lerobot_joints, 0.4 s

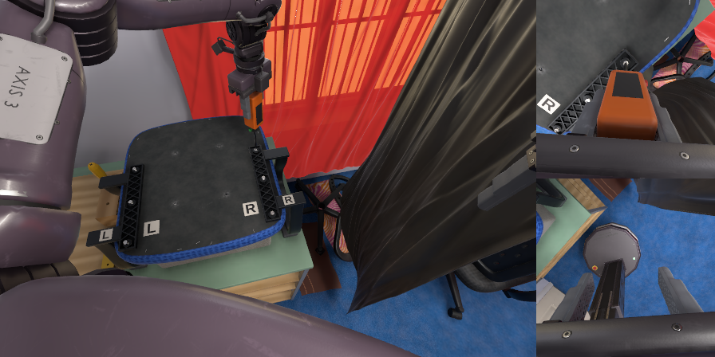R joints 5 141 35 131 -69 60 -12, 321 -220 607, 1 1 -100, -17 -99 -1, 69. L joints 112 20 -126 61 -75 31 18, 619 214 414, 0 -1 -100, 94 -34 0, 42. Torso joints 925. Base. Head 17 55. Camera 122 20 845, 55 17 -82, 29 -96 0
{"right_j1.pos": 5.1, "right_j2.pos": 140.9, "right_j3.pos": 35.1, "right_j4.pos": 130.6, "right_j5.pos": -68.6, "right_j6.pos": 60.1, "right_j7.pos": -12.1, "right_grip.pos": 63, "left_j1.pos": 111.6, "left_j2.pos": 20.5, "left_j3.pos": -125.9, "left_j4.pos": 61.0, "left_j5.pos": -74.6, "left_j6.pos": 31.3, "left_j7.pos": 18.4, "left_grip.pos": 38, "t1.pos": 924.8, "forward.pos": 0.0, "left.pos": 0.0, "turn_left.pos": 0.0, "pan.pos": 16.9, "tilt.pos": 55.0}

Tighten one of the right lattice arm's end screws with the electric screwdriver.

{"right_j1.pos": 5.5, "right_j2.pos": 140.7, "right_j3.pos": 35.1, "right_j4.pos": 130.9, "right_j5.pos": -68.7, "right_j6.pos": 60.2, "right_j7.pos": -12.0, "right_grip.pos": 63, "left_j1.pos": 112.7, "left_j2.pos": 21.4, "left_j3.pos": -124.9, "left_j4.pos": 62.5, "left_j5.pos": -76.0, "left_j6.pos": 30.8, "left_j7.pos": 20.4, "left_grip.pos": 29, "t1.pos": 924.6, "forward.pos": 0.0, "left.pos": 0.0, "turn_left.pos": 0.0, "pan.pos": 16.9, "tilt.pos": 55.0}
